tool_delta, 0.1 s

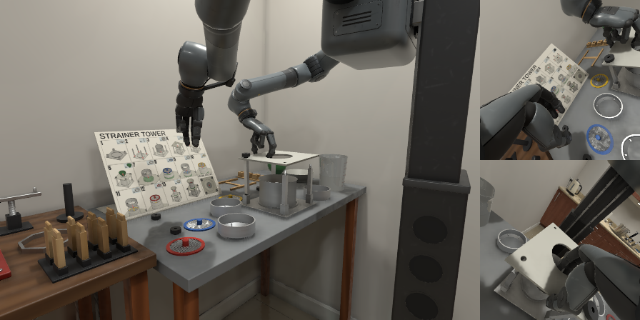R 83 132 1004, 1 100 -1, 74 -1 -68, 46, tips 17 13 124, 26 75 125, 6 76 125, -14 43 56. L -129 64 768, 0 100 -4, 39 -3 -92, 35, tips 17 -21 124, 26 -73 125, 6 -73 125, -13 -40 66. Base. Camera 312, 0 15 99, 100 0 0

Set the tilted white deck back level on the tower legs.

R500500502499496498485t504544486i498476493m500478491r500500500 L500500500500500500501t500500500i500500500m500500500r500500500 B500500500
